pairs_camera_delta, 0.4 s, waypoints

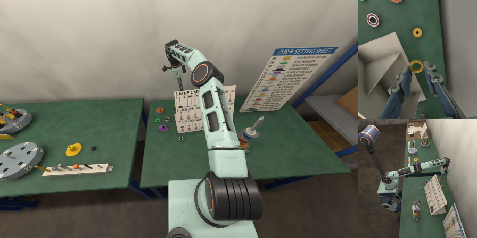R 19 -220 868, 19 60 78, -10 -78 62, 28. Base. Camera 747, 0 -63 -78

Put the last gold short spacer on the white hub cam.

position x=+75 y=-58 z=-112 rotation rx=-0.7 ry=-1.4 rz=+1.4 grip=-28 | base forward=+0 left=+0 turn_left=+0.0
